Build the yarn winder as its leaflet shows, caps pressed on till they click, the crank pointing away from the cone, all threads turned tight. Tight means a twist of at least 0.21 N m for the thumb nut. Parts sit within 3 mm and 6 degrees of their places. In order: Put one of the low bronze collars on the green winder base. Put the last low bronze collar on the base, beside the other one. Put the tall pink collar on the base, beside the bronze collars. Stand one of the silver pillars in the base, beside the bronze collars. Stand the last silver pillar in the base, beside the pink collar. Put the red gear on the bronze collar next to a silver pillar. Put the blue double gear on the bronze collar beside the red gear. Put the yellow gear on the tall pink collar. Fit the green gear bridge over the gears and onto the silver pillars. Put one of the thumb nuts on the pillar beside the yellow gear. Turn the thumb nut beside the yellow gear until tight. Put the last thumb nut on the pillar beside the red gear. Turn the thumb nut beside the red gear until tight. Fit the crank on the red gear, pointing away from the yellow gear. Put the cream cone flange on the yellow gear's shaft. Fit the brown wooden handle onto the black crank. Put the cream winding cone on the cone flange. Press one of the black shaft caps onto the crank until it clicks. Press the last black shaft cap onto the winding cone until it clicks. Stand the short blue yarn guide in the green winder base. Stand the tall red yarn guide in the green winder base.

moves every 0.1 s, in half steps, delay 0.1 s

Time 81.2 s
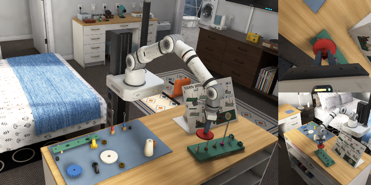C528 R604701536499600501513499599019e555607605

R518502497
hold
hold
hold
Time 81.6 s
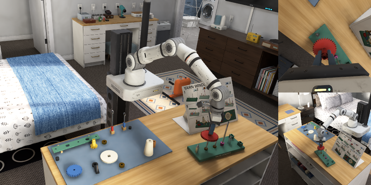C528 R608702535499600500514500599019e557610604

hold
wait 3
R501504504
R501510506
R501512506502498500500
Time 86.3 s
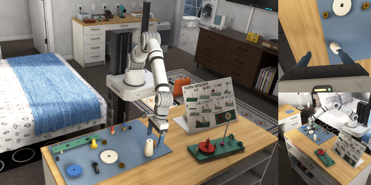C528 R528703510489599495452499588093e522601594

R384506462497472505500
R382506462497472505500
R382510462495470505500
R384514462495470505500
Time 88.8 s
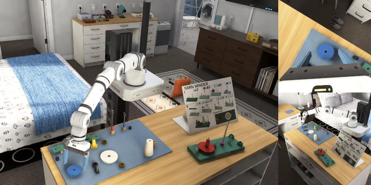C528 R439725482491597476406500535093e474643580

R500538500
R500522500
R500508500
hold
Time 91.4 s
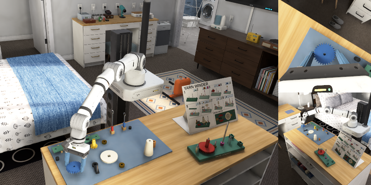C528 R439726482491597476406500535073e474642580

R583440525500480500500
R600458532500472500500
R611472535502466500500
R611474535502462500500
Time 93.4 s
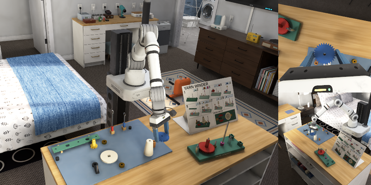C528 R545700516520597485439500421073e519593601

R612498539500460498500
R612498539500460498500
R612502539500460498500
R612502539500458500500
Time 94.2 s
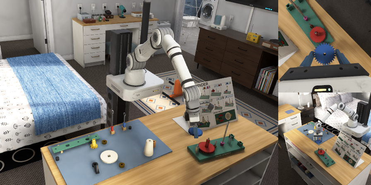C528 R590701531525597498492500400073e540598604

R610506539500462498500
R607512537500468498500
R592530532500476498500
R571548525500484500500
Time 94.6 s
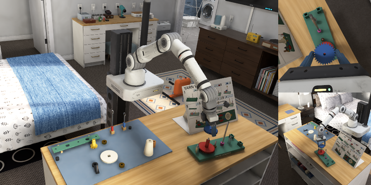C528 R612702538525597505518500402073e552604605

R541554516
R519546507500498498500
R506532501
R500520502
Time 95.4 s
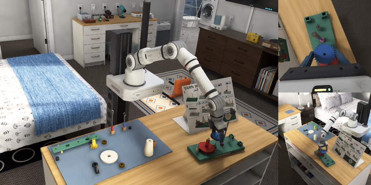C528 R623715542525597507525500403073e559614603

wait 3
R500502500500494500500
R500506500500488500500
R500510500500480500500
R498512500500478500500
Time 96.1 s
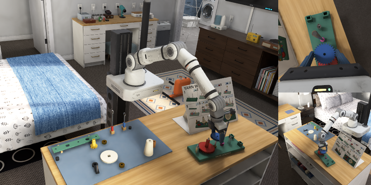C528 R623716542525597508530500405073e559615603

R498512500500482500500
R500510500500488500500
R500510502
R500514502
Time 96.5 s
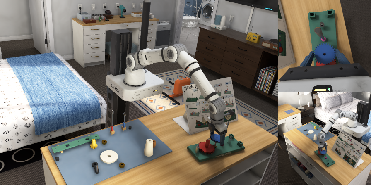C528 R623718542523597511541500409073e560618601

R500520500
R498526500
R498526500
R500522500
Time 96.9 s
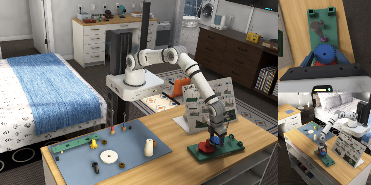C528 R623723542523597511541500409073e561620600

R500516500
R500510500500502500500
R500506500500512500500
R500506500500520500500
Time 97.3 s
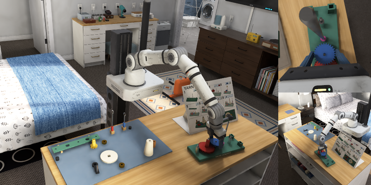C528 R623725542524597511540500408073e561622600

R500506500500526500500
R500506500500526500500
R500508500500520500500
R500510500
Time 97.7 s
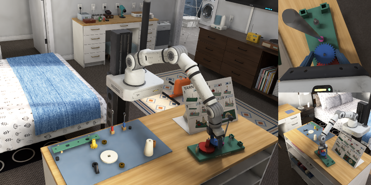C528 R623726542525597506524500403073e561620601

R500508500500500500500
R498508500500494500500
R498506500500494500500
hold
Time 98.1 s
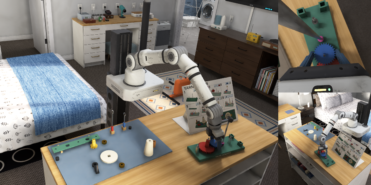C528 R623727542525597507524500403073e561621600

hold
R500504500500500502511
hold
hold
R500500500
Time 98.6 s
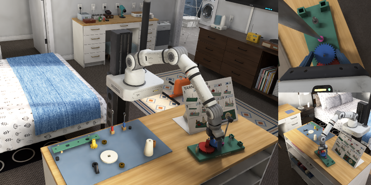C528 R623728542525597507525500403080e561621600

R498496502
R500484500
R500472500
R500462500
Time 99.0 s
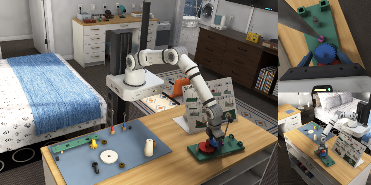C528 R623727542525597507525500403084e561621600

R496456501
R486434498
R469416497502500498494
R443414497
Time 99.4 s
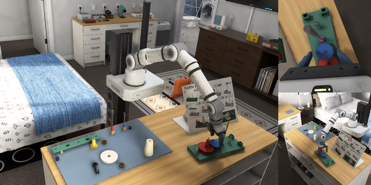C528 R622718542525597507525500403084e559615602

R418428495501500496483
R398452494501500494500
R387472492503500493486
R381488493503500493500
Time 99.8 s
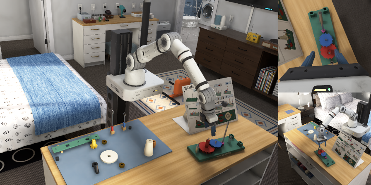C528 R607703541528596507525500403067e548601605

R381492491503502493486
R381494493503502493500
R381496493503500493491
R381500493503500493500
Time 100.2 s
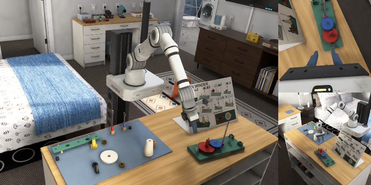C528 R583701539533594509524500403044e534594605

R383500493501500494500
R381500493501500494500
R381502493503500493500
R381504493503502493500
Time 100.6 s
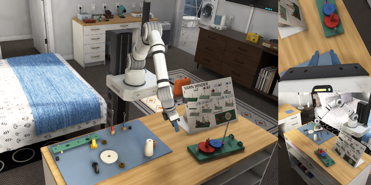C528 R559701538538592510524500403038e521591604

R383506493503502491500
R383508493501500492500
R381510493501500494500
R381512493503500493500
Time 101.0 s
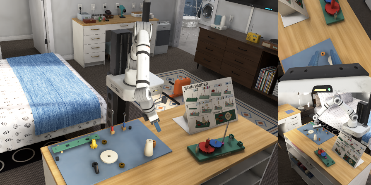C528 R536702537544589511523500403038e508591602

R384514494503500493500
R383516493503502493500
R383516493501502494500
R383518493501500494500
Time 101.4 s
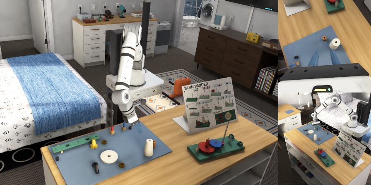C528 R512705535548587512523501403038e495595599

R384520494501500494500
R384522494503500493500
R386524494503502491500
R385526492501502492500
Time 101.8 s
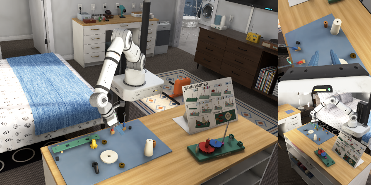C528 R489709534553584513523500403038e481602596

R386526494501500494500
R390524494501500496500
R402522494
R424518496
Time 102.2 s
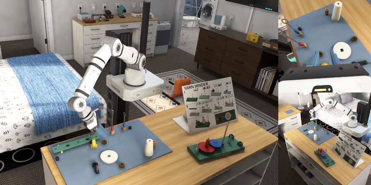C528 R466714533557581513522500402038e467614593

R451510498500500500500
R478504500
hold
R500500500
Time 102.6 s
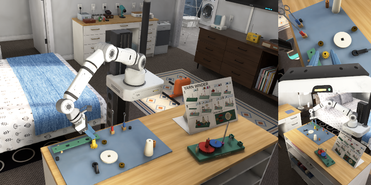C528 R454716532558581513522500402038e460621593

hold
hold
R502512500
R504526499
R504544499
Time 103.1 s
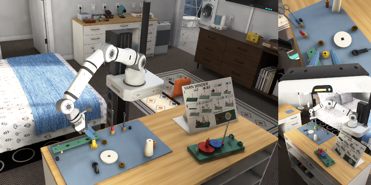C528 R454717532557581513522500402038e460621593

R502552500
R500548500
R500536500
R500524500
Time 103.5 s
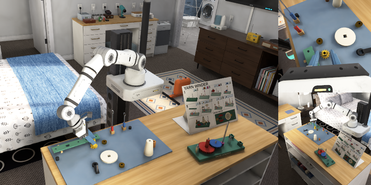C528 R455726532557581513522500402038e459627591

R500516502
R500508500
R500504500
hold
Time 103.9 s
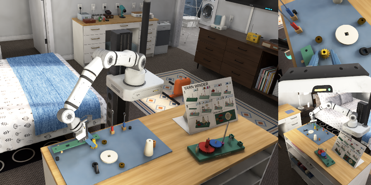C528 R455730532557581513522500402038e459629590

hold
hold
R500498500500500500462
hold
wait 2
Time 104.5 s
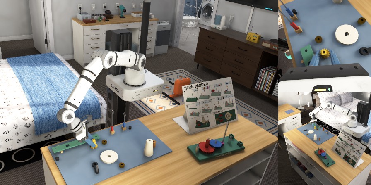C528 R455730532557581513522500402030e459629590

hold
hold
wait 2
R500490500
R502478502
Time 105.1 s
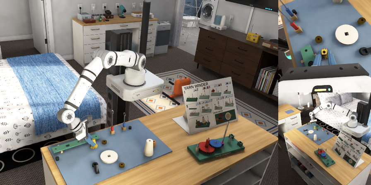C528 R455730532557581513522500402019e459629590

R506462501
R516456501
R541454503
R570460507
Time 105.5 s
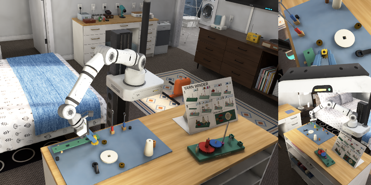C528 R457723532557581513522500402020e460625591

R595466509
R607470509500502500500
R611472508
R613470510
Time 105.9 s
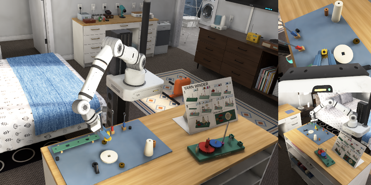C528 R476716534557581513521500402019e470613593

R613470510500502498500
R613470510
R611470510500502500500
R611470510500502500500
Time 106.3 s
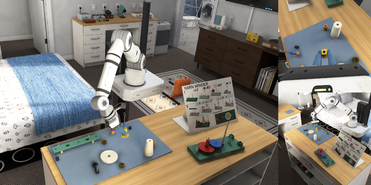C528 R499710536558581512520500402019e483603595

R613470510
R613470508
R613470508500502498500
R611472510
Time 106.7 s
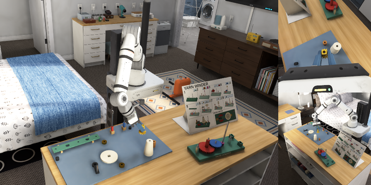C528 R522705538557581511519500402019e495595598

R611470510500502500500
R613470510500502500500
R613470510
R611472510500502498500
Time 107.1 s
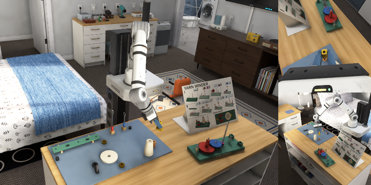C528 R544699540557581510518500402019e507590602

R611470510
R613470510500502498500
R613470510500502500500
R611472510500502500500
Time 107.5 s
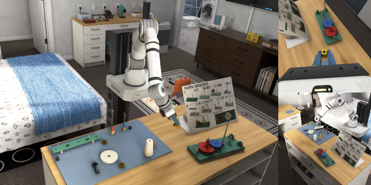C528 R567693541558581510516500401019e518588606

R611470510
R613470510500502498500
R613470510
R613472512500502498500
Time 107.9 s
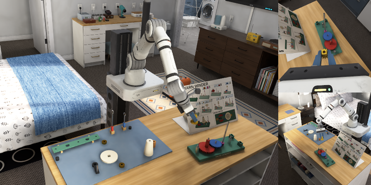C528 R590687543558581509515500401019e528587609

R611470510500502500500
R611470510500502500500
R611470510500502498500
R611474510500502498500
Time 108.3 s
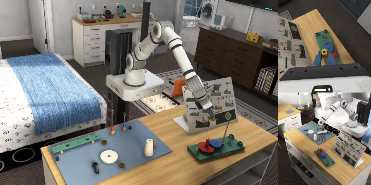C528 R612682545557581508514500401019e538589612

R601478510
R584486509
R558504505
R533520503
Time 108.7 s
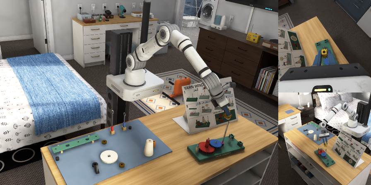C528 R631678547558581508514500401019e548594612

R514524502
R504516501
R498508500500502500500
R498502500
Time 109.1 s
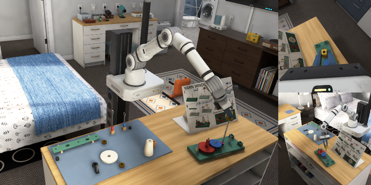C528 R634682547558581508513500401019e551597611

hold
hold
R500500500
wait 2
R500504500
R500510500
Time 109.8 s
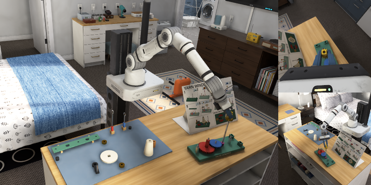C528 R634683547558581507513500401019e551597611

R502514500
R502514500
R500512500
R498514500
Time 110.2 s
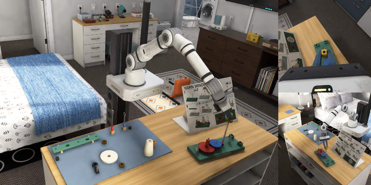C528 R635685547558581507513500401019e552598611

R498520500
R500530500
R500542500
R500552500
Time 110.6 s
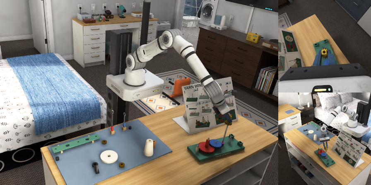C528 R635690547558581508513500401019e552600610

R500558502
R500560500
R500558500
R498560500
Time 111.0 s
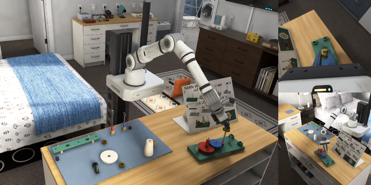C528 R635702547558581508513500401019e554605607

R498560500
R498560500
R500552500
R500544500
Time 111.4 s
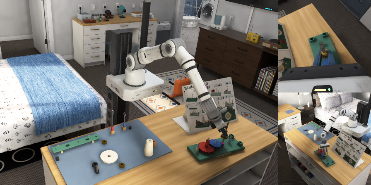C528 R635714547558581508513500401019e557611603

R500532502
R500520500
R500514500
R498512500
